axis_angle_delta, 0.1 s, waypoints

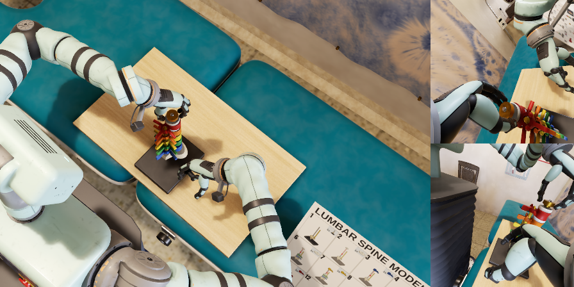R 331 -125 916, -45 9 -89, 17 98 1, 34, tips 12 7 104, 13 71 105, 5 36 62. L 419 3 1014, -2 0 -100, -84 55 1, 33, tips 13 -17 105, 20 -62 105, 5 -62 105. Camera -39 -423 2339, 33 21 -92, 62 -78 4

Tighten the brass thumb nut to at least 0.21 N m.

right position: 0.0 0.0 0.0; rotation: -0.78 0.60 -0.15 0.3; gripper: 3.4; thumb: 0.0 0.0 0.0; middle: 0.0 0.0 0.0
left position: 0.1 -0.1 0.0; rotation: 0.00 -0.01 1.00 38.5; gripper: 2.3; thumb: -0.1 -0.6 0.0; index: 0.0 0.4 0.0; middle: 0.0 0.5 0.0
